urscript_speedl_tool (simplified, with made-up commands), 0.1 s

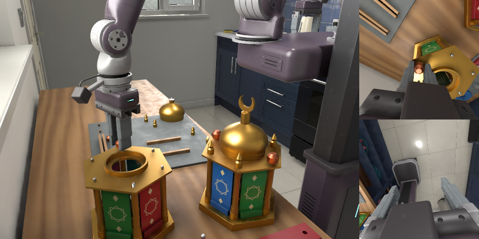R 506 135 1221, 0 100 0, 92 0 39, 94. L -132 295 576, 0 100 0, 73 0 -69, 23. Base. Camera 464, 0 39 92, 100 0 0

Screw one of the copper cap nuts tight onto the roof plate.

right: speedl(in_tool([0.006, 0.003, 0.002, 0.00, 0.00, 0.00]), a=5)
right: rq_move(0)
left: speedl(in_tool([0.002, -0.002, -0.011, 0.01, -0.01, -0.19]), a=5)
left: rq_move(151)
set_base([0.000, 0.000, 0.00])
